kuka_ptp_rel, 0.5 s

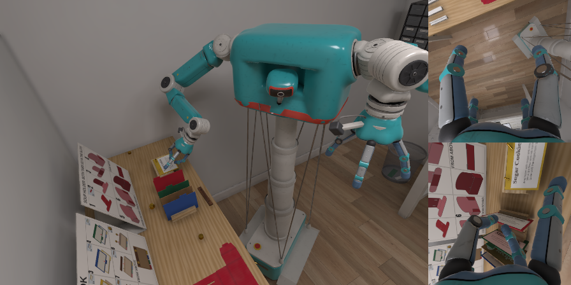R joints 31 56 -69 119 13 -98 -35, 385 -366 161, 43 -50 -75, -14 79 -60, 12, tips 0 -13 123, 92 0 112, 0 13 123, -96 0 109. L joints 67 74 -42 110 -80 107 -38, 410 336 472, 0 0 -100, 0 -100 0, 126, tips 0 73 123, 73 0 123, 0 -73 123, -73 0 123. Torso joints 663. Base. Camera 901 337 851, -61 -53 -59, -59 80 -11

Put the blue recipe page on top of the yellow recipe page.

R: PTP_REL {A1 8.44, A2 -18.22, A3 14.13, A4 -25.08, A5 19.59, A6 0.77, A7 3.65}
R: GRIP(11.9)
